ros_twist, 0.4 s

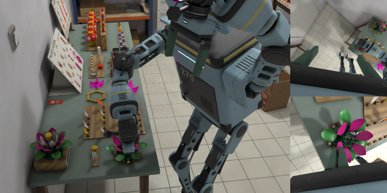R 455 0 92, -16 -35 -92, -38 -84 38, 5. L 445 318 688, 21 0 -98, 0 -100 0, 110. Base. Camera 898 867 1084, -42 -69 -59, -85 52 0

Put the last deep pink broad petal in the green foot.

right_twist: {linear: {x: 0.003, y: -0.004, z: -0.003}, angular: {x: 0.00, y: 0.00, z: 0.02}}
right_gripper: {position: 0.000}
left_twist: {linear: {x: 0.000, y: 0.000, z: 0.000}, angular: {x: 0.00, y: 0.00, z: 0.00}}
left_gripper: {position: 0.110}
cmd_vel: {linear: {x: 0.000, y: 0.000}, angular: {z: 0.000}}
